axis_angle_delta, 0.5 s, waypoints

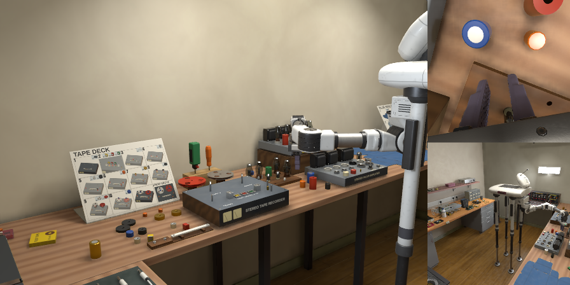R 734 60 86, -1 -1 -100, -59 81 0, 25. Base. Camera -560 1444 610, 81 -55 -21, -57 -82 -3

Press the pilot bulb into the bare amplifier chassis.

position: 3.2 5.6 -2.5; rotation: 0.27 -0.54 0.80 1.3
base: 0.0 0.0 0.0
